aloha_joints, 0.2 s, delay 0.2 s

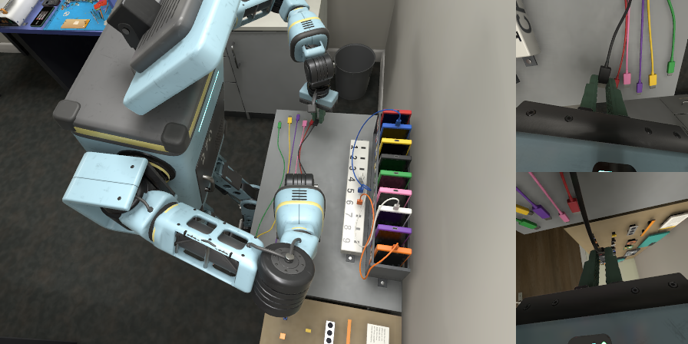R joints 103 21 -126 115 76 -107 6, 342 -244 102, 6 -75 -66, 100 7 1, 11. L joints 71 62 -82 126 67 -78 -45, 334 249 75, -1 -9 -100, -94 34 -2, 14. Torso joints 491. Base. Camera 425 -454 1025, -23 44 -87, 97 20 -16
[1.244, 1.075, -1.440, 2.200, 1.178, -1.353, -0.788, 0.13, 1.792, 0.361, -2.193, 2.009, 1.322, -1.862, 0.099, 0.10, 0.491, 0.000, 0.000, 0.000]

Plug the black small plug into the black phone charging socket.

[1.260, 1.065, -1.366, 2.194, 1.346, -1.279, -0.768, 0.00, 1.916, 0.348, -2.019, 1.981, 1.487, -1.704, 0.010, 0.00, 0.492, 0.000, 0.000, 0.000]
